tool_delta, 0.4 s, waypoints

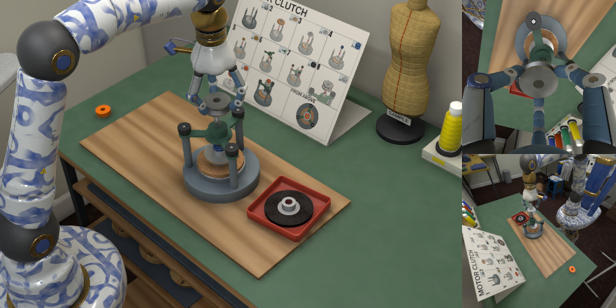R -74 844 1134, 0 100 0, 75 0 66, 51, tips 0 -34 146, 29 17 146, -29 16 146. Base. Camera 1872, -4 66 75, 100 5 0

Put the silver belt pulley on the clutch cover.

R509503503500501497485t500512496i485490494m516491494 B500500500
